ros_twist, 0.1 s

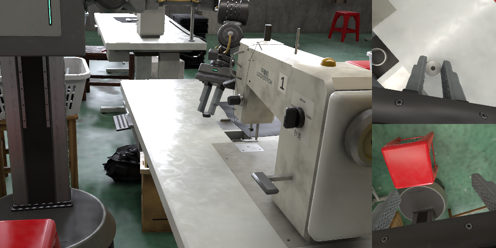R 553 -260 189, 0 0 -100, 0 -100 0, 110. L 423 491 50, 32 -37 -87, -79 -61 -3, 24. Camera 1556 140 446, -91 24 -35, 23 97 5

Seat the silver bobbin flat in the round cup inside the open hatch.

right_twist: {linear: {x: 0.001, y: 0.003, z: -0.001}, angular: {x: 0.00, y: 0.00, z: 0.00}}
right_gripper: {position: 0.110}
left_twist: {linear: {x: 0.137, y: 0.139, z: -0.018}, angular: {x: -0.02, y: -0.09, z: -0.47}}
left_gripper: {position: 0.020}
